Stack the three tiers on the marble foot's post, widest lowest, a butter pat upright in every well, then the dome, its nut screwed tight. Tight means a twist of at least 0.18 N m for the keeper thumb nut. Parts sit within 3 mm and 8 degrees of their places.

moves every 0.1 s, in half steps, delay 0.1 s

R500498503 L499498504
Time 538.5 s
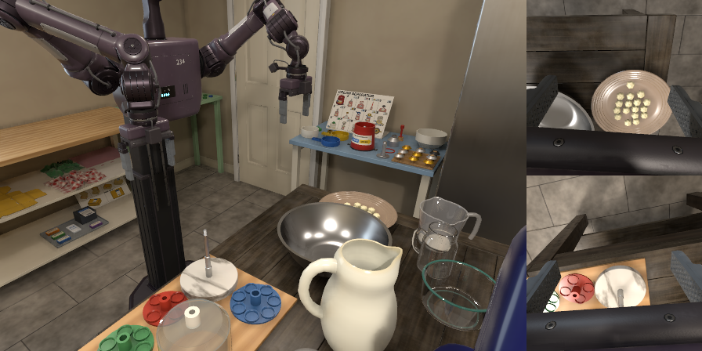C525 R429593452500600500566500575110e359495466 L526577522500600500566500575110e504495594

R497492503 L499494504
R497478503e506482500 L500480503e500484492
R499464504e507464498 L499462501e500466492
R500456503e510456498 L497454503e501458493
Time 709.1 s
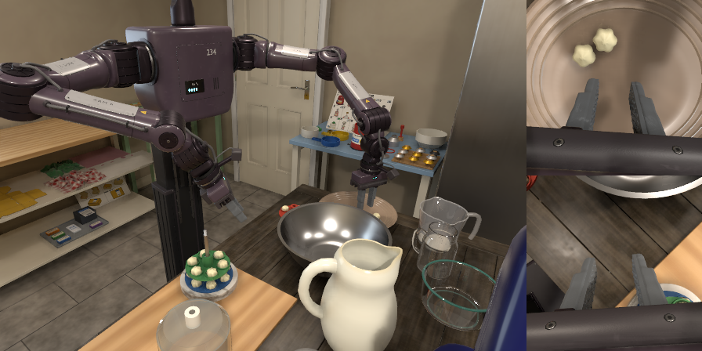C525 R487620442551585513524500403035e382534417 L588645496499600500410499456030e557538553

L523498502
L506498503499498499500
hold
hold
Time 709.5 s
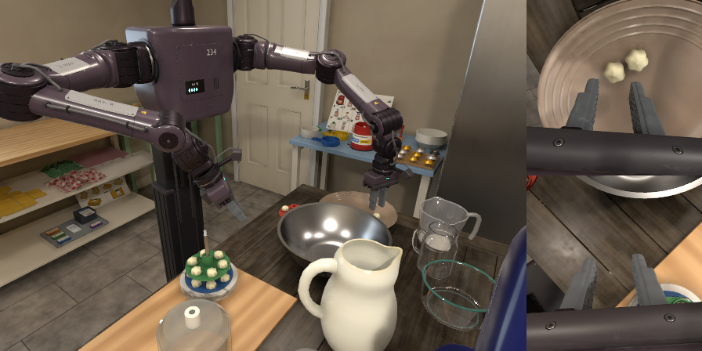C525 R487620442551585513524500403035e382534417 L595645495500600500413500451030e556539549

L493514507
L492530512
L493532510
L496526504
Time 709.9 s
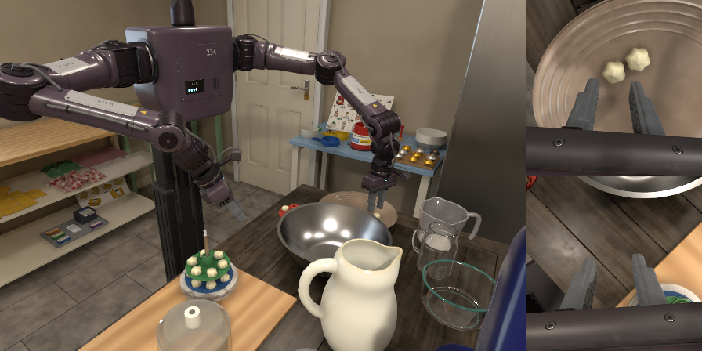C525 R487620442551585513524500403035e382534417 L594649497500600500413500451030e556541550

L499514499
L501504496500500500497
L504498496500500500496
L500498497
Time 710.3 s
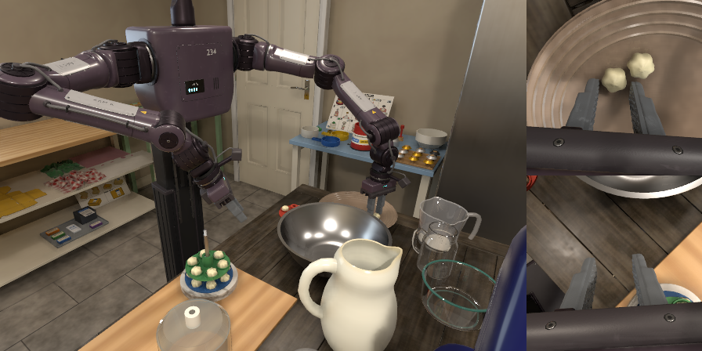C525 R487620442551585513524500403035e382534417 L594653496500600500413500451030e555544548

hold
L497498503500500500497
hold
L497498503500500500497
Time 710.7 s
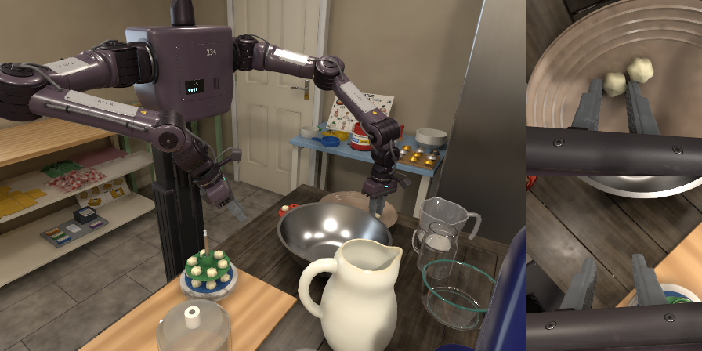C525 R487620442551585513524500403035e382534417 L595653495500600500413500451024e554544546

hold
hold
L496472502
L490448505
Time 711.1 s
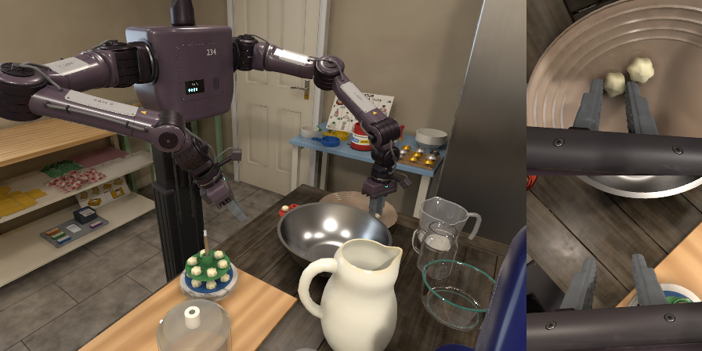C525 R487620442551585513524500403035e382534417 L595653495500600500413500451022e554544546

L462450511500506500500
L431470521501514499500
L410486523500518500500
L396496526500520500500
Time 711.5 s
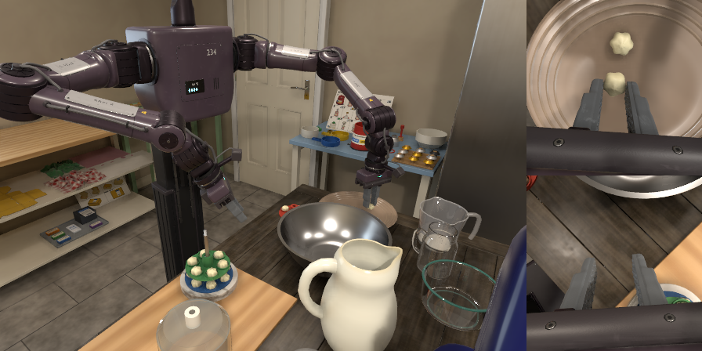C525 R487620442551585513525500403035e382534417 L587644497500600500410501456022e557537556

L390502526500522500500
L390502526501522501500
L390502526501520501500
L389502528500522500500e500496511
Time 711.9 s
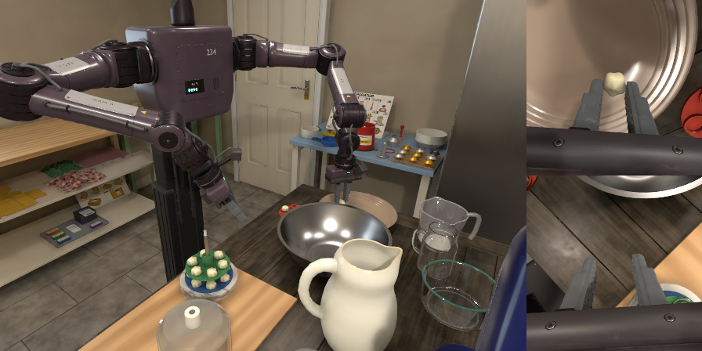C525 R487620442551585513524500403035e382534417 L563643503501600500404501471022e558536566

L391502529499522501500
L398502527500520503500
L417502521501516501500
L442500515500512500500
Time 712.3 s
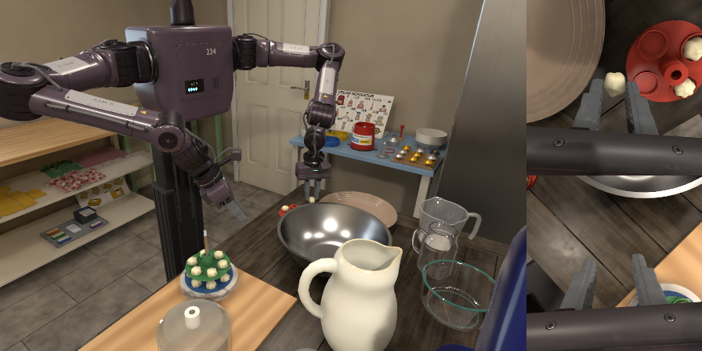C525 R487620442551585513524500403035e382534417 L539644509500600500401500487022e558536569

L471500508
hold
hold
hold
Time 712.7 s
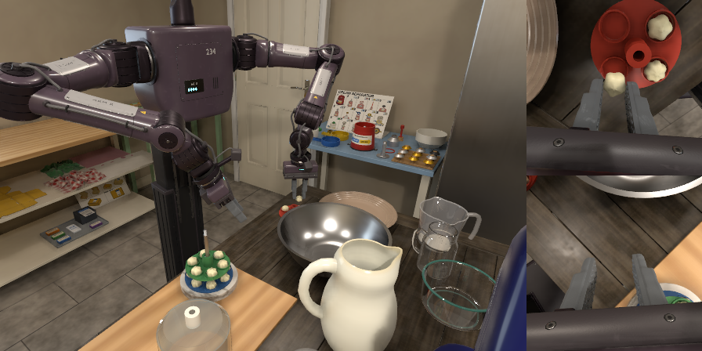C525 R487620442551585513524500403035e383534417 L531644510500600500400500493022e558537568

hold
L499512501
L497526503
L497530503
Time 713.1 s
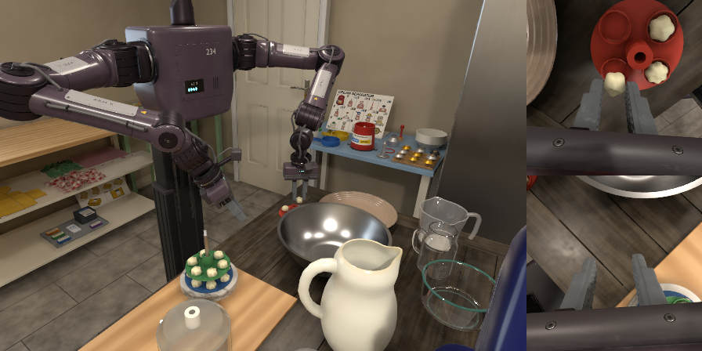C525 R487620442551585513524500403035e383534417 L532646510500600500400500493022e558537568

L499528501
L499522501
L500514503500500500505
L499508501
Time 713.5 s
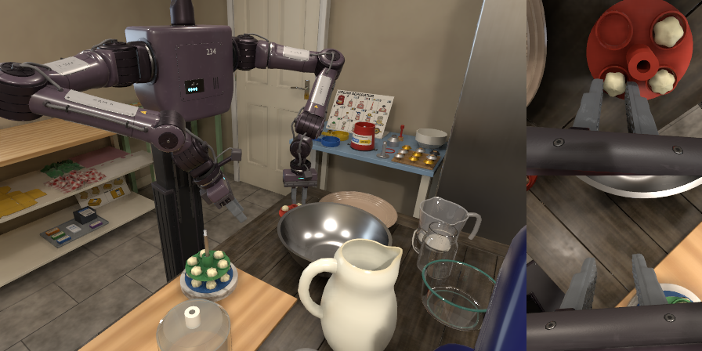C525 R487620442551585513524500403035e383534417 L531652510500600500400500493022e558541566

L499502501
hold
hold
hold
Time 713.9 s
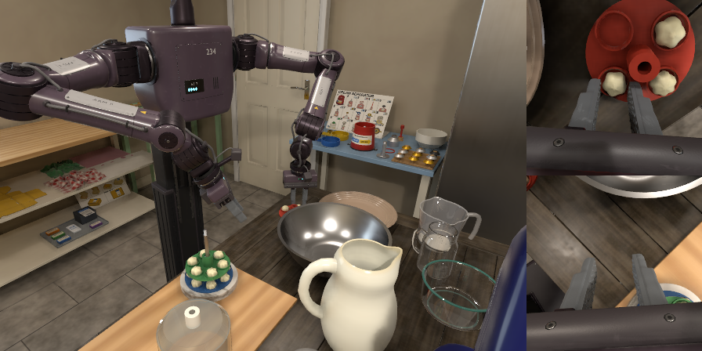C525 R487620442551585513524500403035e383534417 L531653511500600500400500493027e558541566

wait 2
L501474501
L508450497500496500503
L535454489500488500500
L563472480500478500500e501482499
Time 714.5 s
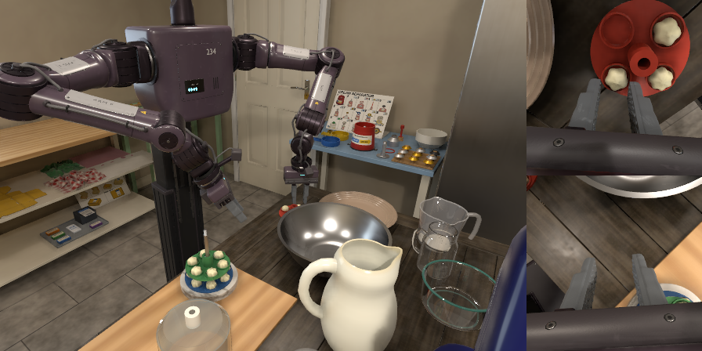C525 R487620442551585513524500403035e383534417 L533647510500600500400500491027e558539568

L585488470500472500500e501488487
L598498466500468500500e499498477
L602500461500466500500e499502469
L601502463500466500500
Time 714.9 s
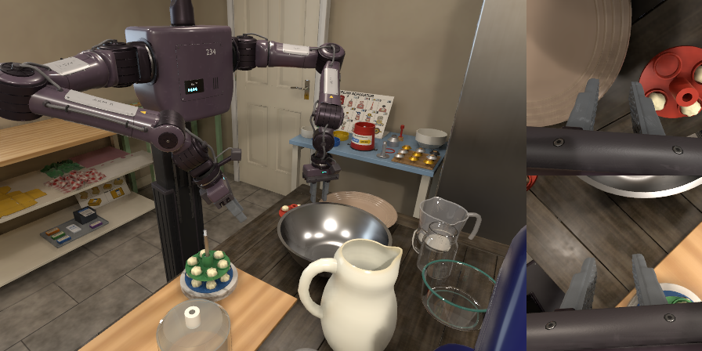C525 R487619442551585513524500403035e383534417 L551644504500600500404500471030e558536566

L599500464499466499500
L601498466499466499500
L599500464501466499500
L594500464501468499500
